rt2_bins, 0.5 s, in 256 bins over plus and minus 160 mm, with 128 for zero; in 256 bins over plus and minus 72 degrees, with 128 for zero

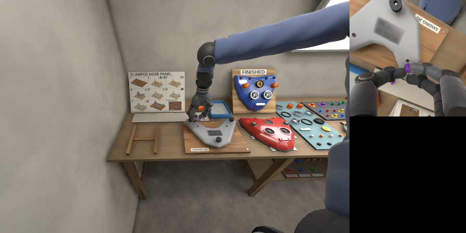R 669 -251 118, 0 0 -100, -25 97 0, 2, tips 0 -14 159, 15 14 161, -15 7 158. Base. Camera 140 -20 597, 76 -13 -64, -17 -99 0

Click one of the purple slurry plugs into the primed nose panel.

0 128 127 101 128 128 128 255 128 128 128 128 128 128 128 128 128 128 128 128
